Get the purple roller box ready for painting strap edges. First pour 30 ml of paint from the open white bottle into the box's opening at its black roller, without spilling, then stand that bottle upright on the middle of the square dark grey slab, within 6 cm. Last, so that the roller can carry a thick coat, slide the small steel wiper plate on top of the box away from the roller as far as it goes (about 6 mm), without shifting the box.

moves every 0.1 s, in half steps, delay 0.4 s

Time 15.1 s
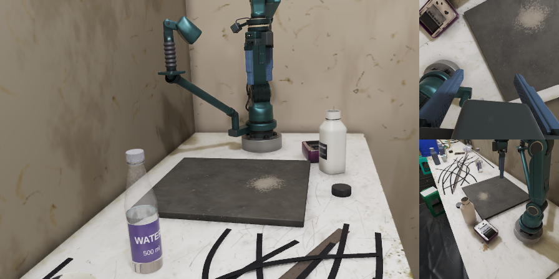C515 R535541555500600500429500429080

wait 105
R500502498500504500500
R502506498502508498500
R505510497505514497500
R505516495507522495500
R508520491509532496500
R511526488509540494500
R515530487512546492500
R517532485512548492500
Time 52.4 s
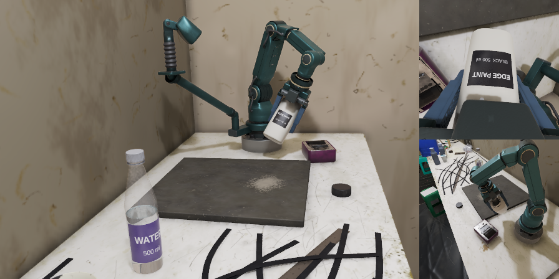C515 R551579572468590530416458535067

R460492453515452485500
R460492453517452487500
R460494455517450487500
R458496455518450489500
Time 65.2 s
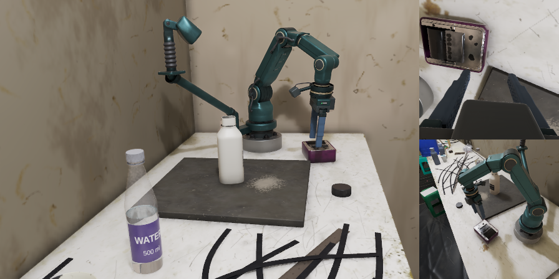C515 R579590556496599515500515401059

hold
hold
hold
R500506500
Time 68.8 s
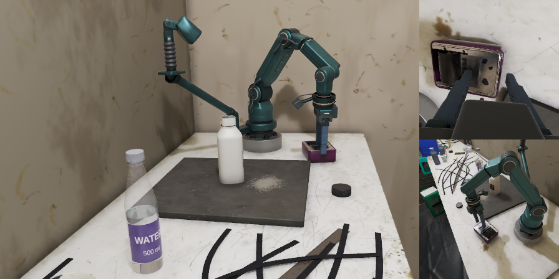C515 R583597562501598519497519402058

R500458500
R500438500
R500420500
R500412500
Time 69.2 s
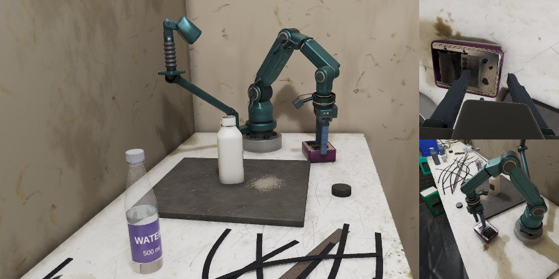C515 R583597562501598519497519402058

R498416500
R498430500
R500446500
R500464500
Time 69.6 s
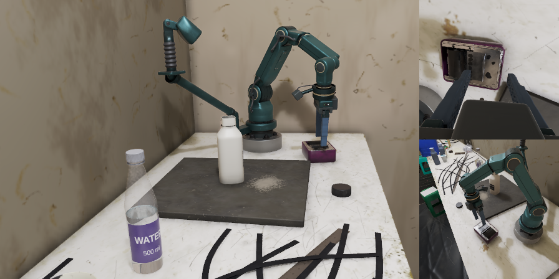C515 R583587562501598519497519402058

hold
hold
hold
hold
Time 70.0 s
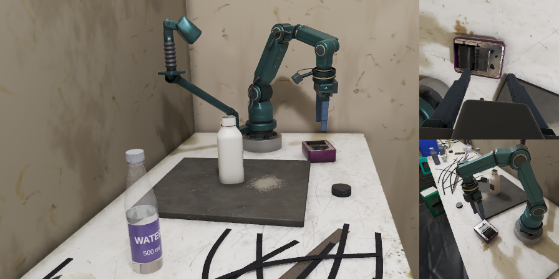C515 R583577561501598519497519402058

hold
hold
hold
hold
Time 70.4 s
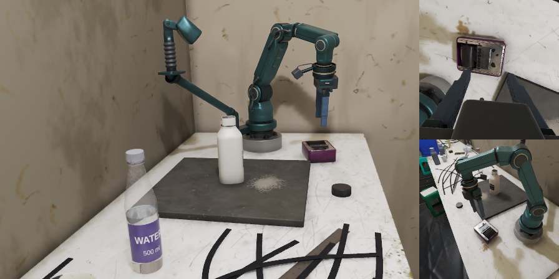C515 R582575562501598519497519402058

hold
hold
hold
hold
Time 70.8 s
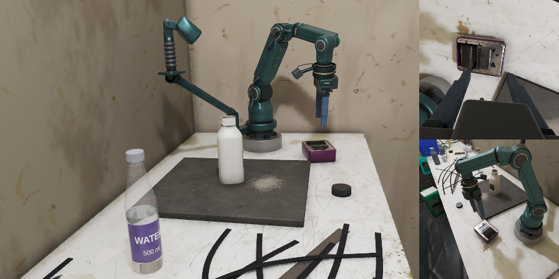C515 R583575562501598519497519402058

hold
hold
hold
hold
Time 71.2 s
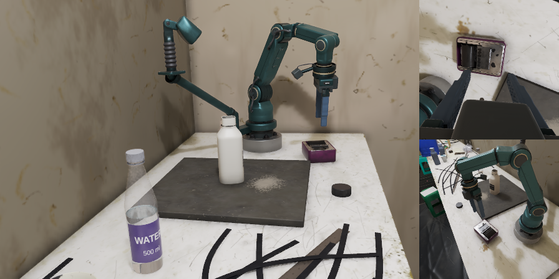C515 R583575562501598519497519402058

hold
hold
hold
hold
